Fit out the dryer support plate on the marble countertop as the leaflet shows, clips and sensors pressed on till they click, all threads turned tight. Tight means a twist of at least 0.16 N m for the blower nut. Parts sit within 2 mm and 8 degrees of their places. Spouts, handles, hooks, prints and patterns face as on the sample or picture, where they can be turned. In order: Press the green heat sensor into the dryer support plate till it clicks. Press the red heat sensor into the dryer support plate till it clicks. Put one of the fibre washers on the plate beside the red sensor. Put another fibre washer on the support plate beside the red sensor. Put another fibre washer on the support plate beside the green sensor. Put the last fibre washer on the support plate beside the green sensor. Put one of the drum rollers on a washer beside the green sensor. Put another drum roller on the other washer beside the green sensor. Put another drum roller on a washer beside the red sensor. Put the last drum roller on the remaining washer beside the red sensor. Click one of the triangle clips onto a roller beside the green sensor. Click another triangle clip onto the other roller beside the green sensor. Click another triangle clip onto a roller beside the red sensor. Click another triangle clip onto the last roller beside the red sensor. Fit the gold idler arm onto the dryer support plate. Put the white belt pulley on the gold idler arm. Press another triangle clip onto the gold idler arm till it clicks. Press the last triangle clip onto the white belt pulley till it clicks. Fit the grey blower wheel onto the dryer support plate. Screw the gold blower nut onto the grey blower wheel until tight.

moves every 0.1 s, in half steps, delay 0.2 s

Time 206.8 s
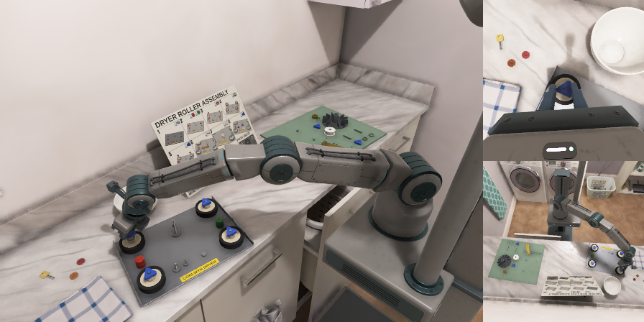C537 R410691416458588521544500590029e521623411

R500510500
hold
hold
hold
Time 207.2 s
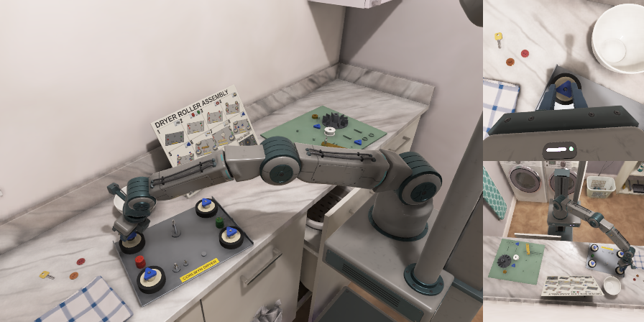C537 R410693415458588521544500590029e521623411

R500504500
R500510500
R500518500
R502522501
R502528501
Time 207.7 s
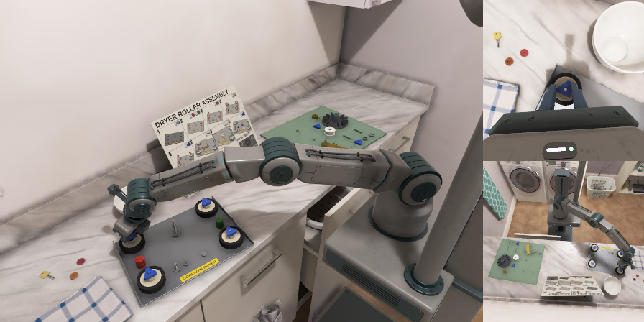C537 R410694415458588521544500590029e521624411

R500536500
R500540500
R500544500
hold
